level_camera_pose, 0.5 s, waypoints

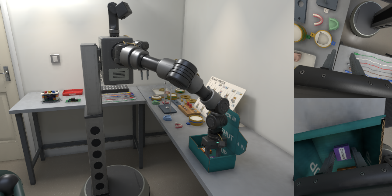R 326 607 860, 1 100 0, -97 1 -26, 49. L -18 412 1784, 5 99 -17, -96 0 -26, 40. Base. Camera 624, 0 32 95, 100 0 0
R582652465501600500403501474049 L496603696505599483404500474040 B500500500

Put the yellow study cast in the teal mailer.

R580632465500600500403500474049 L495603696504599484404500473040
